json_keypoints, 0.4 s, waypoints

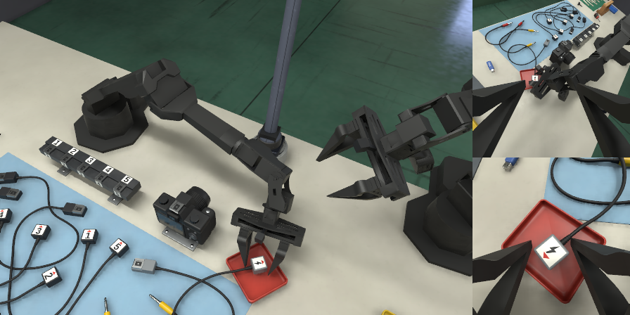R 318 88 875, 56 2 -83, 2 -100 -1, 50. L 243 177 1132, 22 -66 -72, -83 -51 21, 66. Camera 660 184 1623, -61 -26 -75, -38 92 -1
{"right": {"points": [250.5, 86.1, 974.5, 317.0, 123.3, 875.5, 318.6, 53.4, 874.9]}, "left": {"points": [216.1, 255.6, 1219.1, 206.8, 154.9, 1141.5, 278.4, 199.0, 1123.4]}}

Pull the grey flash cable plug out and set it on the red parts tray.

{"right": {"points": [249.1, 85.9, 989.2, 315.1, 126.7, 888.0, 316.9, 40.8, 891.1]}, "left": {"points": [216.0, 255.6, 1219.0, 206.8, 154.9, 1141.4, 278.4, 198.9, 1123.4]}}
